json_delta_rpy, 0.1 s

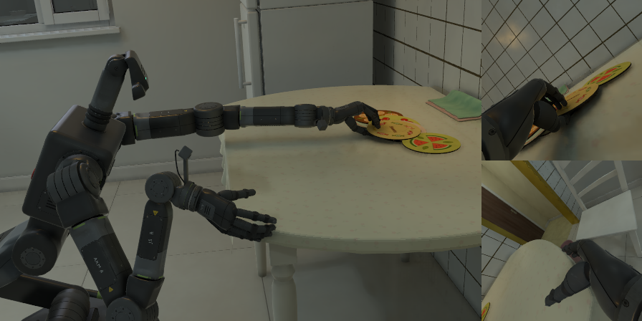R 578 -338 801, 92 32 -24, 27 -93 -23, 96, tips 15 -12 123, 21 106 124, 4 106 125, -13 107 122, -28 104 102. L 987 190 785, 73 1 -68, -68 -1 -73, 16, tips 15 -29 124, 21 -60 125, 4 -61 125, -12 -59 122, -28 -61 109. Camera 503 -1451 1333, 3 94 -35, 100 -6 -8

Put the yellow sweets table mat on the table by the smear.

{"right": {"position": {"x": -0.4, "y": 0.3, "z": 0.3}}, "left": {"grip": 0.15, "index": {"index_x": 0.0, "index_y": 1.3, "index_z": 0.0}, "middle": {"middle_x": 0.0, "middle_y": -4.1, "middle_z": 0.1}, "ring": {"ring_x": 0.0, "ring_y": 1.4, "ring_z": 0.0}, "little": {"little_x": 0.0, "little_y": 1.4, "little_z": 0.0}}}
